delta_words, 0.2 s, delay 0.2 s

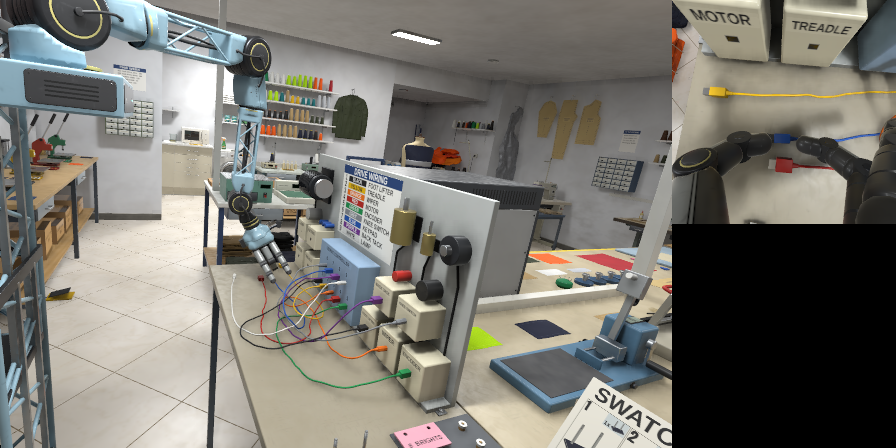R -180 516 1338, 44 88 17, 42 -3 -91, 28, tips 0 -27 158, 30 125 157, 0 25 160, -30 125 157. Base. Camera 565, 3 24 97, 99 -11 0

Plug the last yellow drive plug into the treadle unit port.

R right 2 down 32 away 1 tipaway 0 close 1t500500500i500500500m500500500r500501500 B500500500
